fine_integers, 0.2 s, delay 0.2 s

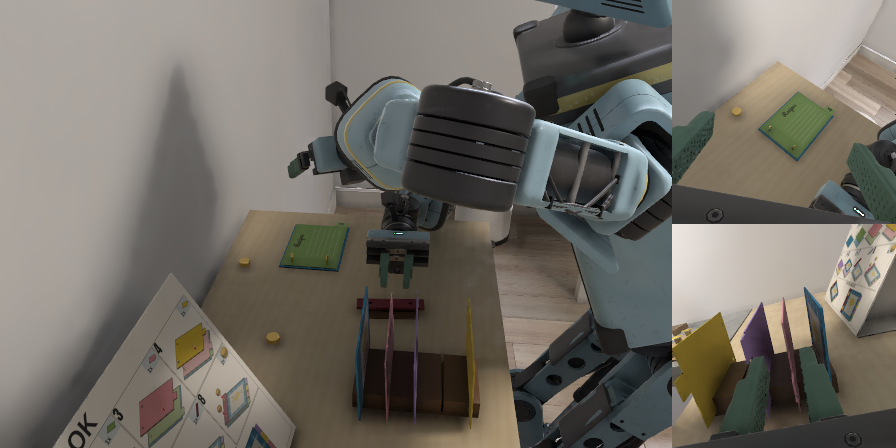R 349 114 905, -6 100 0, 100 6 -1, 26. L 467 70 1085, 49 -65 -58, -83 -55 -7, 110. Base. Camera 270 978 1537, 17 -84 -52, -98 -19 -2
34863,11438,90487,-11676,-12332,-11587,2626,46723,7020,108543,21838,-12187,11753,11000,0,0,0

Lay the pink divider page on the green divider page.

34510,13477,89303,-11617,-12384,-11641,2626,46736,7024,108536,21834,-12189,11758,11000,7,5,-1
